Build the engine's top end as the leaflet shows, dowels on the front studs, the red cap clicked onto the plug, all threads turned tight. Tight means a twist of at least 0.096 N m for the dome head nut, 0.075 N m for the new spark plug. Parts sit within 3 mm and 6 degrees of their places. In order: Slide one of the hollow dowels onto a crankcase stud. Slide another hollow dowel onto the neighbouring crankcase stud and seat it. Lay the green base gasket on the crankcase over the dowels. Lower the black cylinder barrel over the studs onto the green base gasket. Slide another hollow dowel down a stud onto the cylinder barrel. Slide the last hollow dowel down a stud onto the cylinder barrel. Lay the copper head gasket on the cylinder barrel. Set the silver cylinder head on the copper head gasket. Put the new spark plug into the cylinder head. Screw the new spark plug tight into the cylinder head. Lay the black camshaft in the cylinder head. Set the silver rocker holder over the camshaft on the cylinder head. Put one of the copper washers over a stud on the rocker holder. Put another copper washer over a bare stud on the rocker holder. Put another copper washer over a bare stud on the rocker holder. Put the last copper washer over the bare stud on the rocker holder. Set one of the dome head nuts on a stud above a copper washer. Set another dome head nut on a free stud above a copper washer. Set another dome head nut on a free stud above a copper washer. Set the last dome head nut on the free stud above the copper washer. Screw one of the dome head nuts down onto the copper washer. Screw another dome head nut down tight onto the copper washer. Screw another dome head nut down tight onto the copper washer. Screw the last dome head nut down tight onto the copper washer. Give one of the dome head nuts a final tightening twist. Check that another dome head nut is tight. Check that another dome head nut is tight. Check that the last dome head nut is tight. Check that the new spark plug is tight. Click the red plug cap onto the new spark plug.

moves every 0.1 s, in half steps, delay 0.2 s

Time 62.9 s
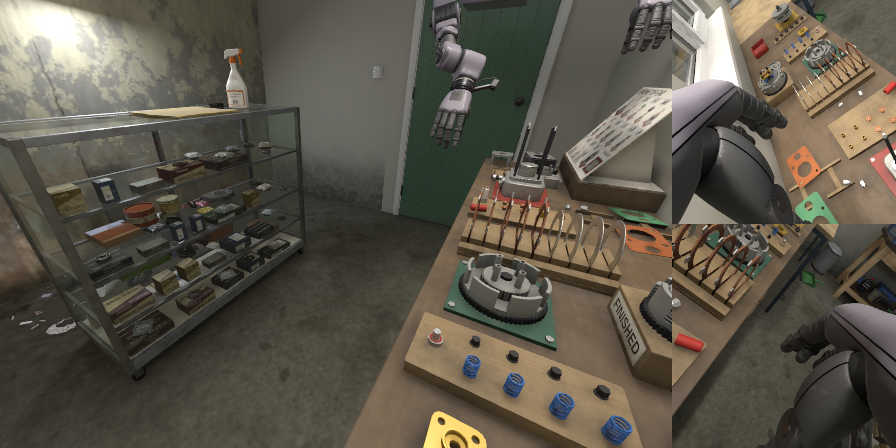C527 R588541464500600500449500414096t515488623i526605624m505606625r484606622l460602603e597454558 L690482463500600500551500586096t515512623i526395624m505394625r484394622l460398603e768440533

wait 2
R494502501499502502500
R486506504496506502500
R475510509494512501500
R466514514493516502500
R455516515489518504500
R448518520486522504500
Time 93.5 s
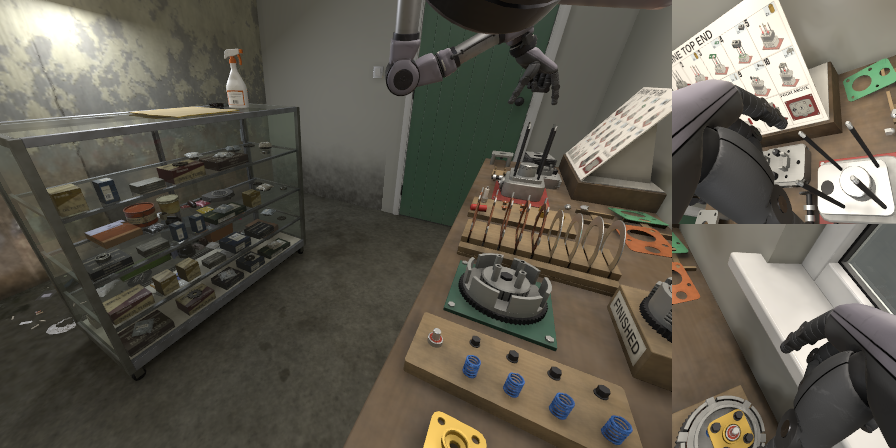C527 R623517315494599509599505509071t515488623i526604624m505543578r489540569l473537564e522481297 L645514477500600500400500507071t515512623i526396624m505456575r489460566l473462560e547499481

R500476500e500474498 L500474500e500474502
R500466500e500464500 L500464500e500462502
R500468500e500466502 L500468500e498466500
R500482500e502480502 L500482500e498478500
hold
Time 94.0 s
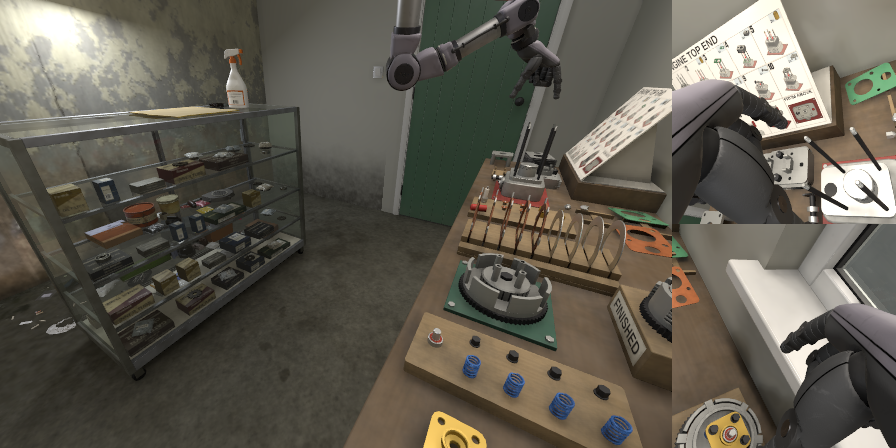C527 R623512315494599509599505510071t515488623i526604624m505544574r489540566l473538559e521476296 L645509477500600500400500507071t515512623i526396624m505456575r489460566l473462560e547494481

hold
R500498500
R500498500500498500500
hold
B500502503
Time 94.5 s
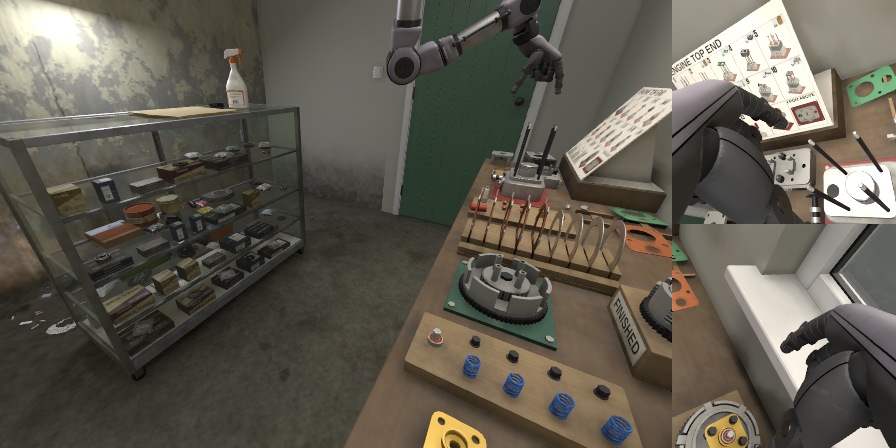C527 R623510315494599509599505510071t515488623i526604624m505544574r489540566l473538559e522474296 L645507477500600500400500507071t515512623i526396624m505456575r489460566l473462560e547492481

B501505511
B503509522
B504514534
B505519544
B506523553
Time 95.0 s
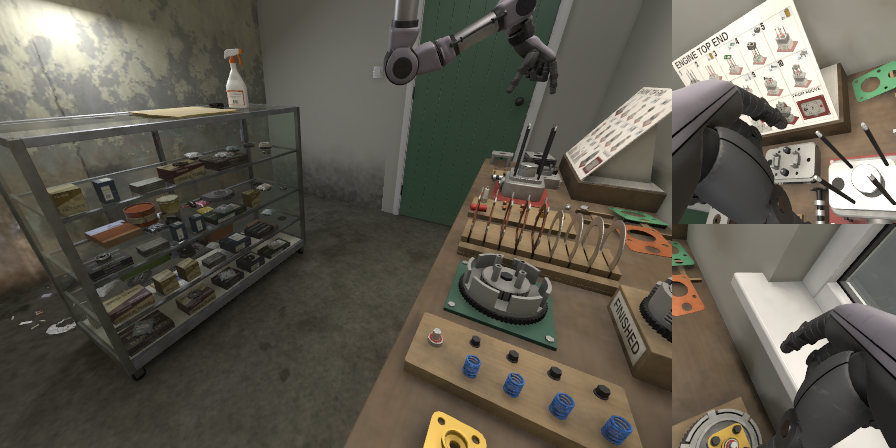C527 R626510319494599509599505514071t515488623i526604624m505544574r489540566l473538559e526474298 L643507482500600500400500504071t515512623i526396624m505456575r489460566l473462560e545492483

B506526561
B507528568
B507530572
B508532575
B508534579
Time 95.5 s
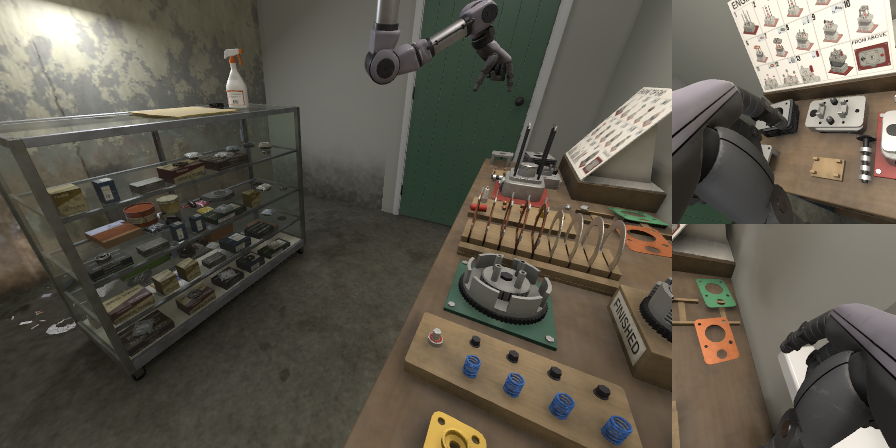C527 R646510354492599508594505534071t515488623i526604624m505544574r489540566l473538559e552474312 L628507517500600500401500483071t515512623i526396624m505456575r489460566l473462560e532492497

B508533579
B507533578
B507531574
B507530569
B507527564
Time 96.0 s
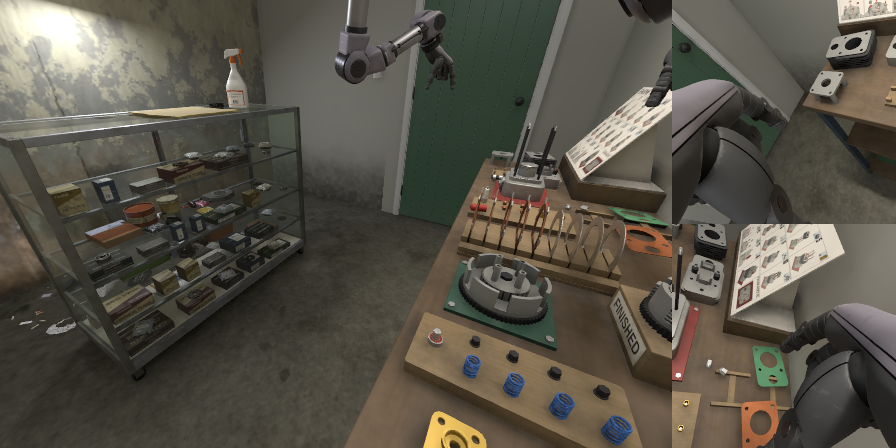C527 R661510412490599505578505562071t515488623i526604624m505544574r489540566l473538559e587474345 L592507561500600500412500452071t515512623i526396624m505456575r489460566l473462560e505492513

B506524557
B505521550
B504517540
B503512529
B502507518
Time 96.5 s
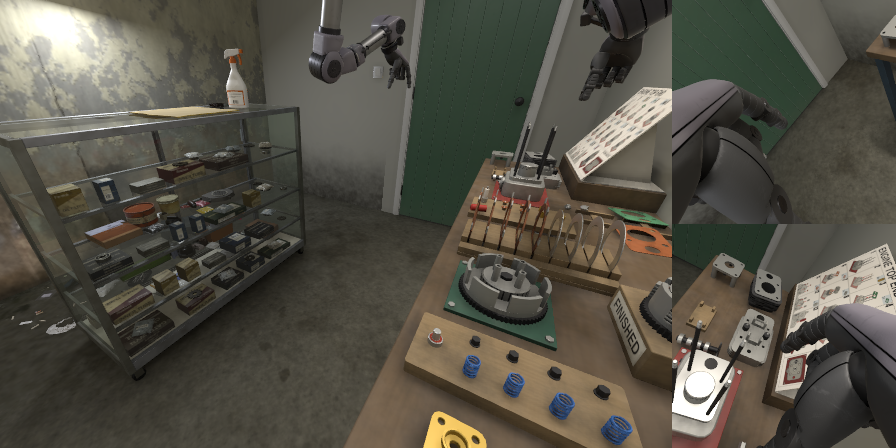C527 R660510451489599503564505577071t515488623i526604624m505544574r489540566l473538559e600474367 L563507582500600500424500435071t515512623i526396624m505456575r489460566l473462560e489492517

hold
hold
hold
L500500500
hold
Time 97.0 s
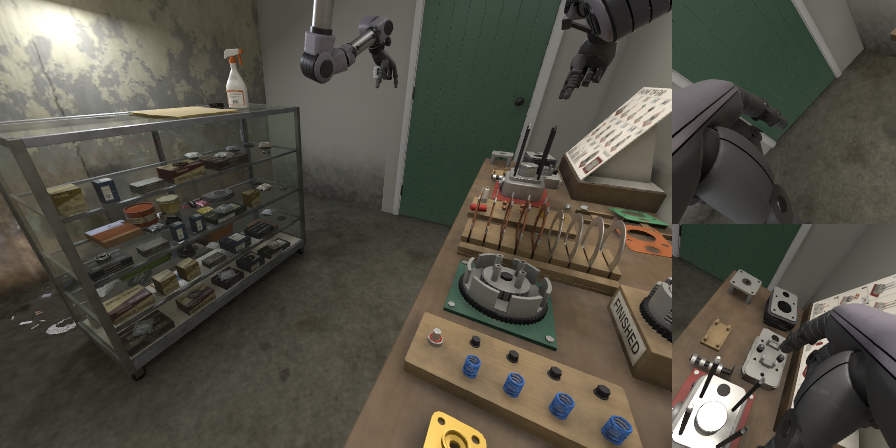C527 R658510461489599502559505580071t515488623i526604624m505544574r489540566l473538559e604474374 L554507587500600500428500431071t515512623i526396624m505456575r489460566l473462560e484492518

hold
R505504496501498502500t500502500i499494501
R511508491501494504500t500505501i499491501
R523514483501488507500t500508501i499489501
R533520477503484510500t500509501i499489499
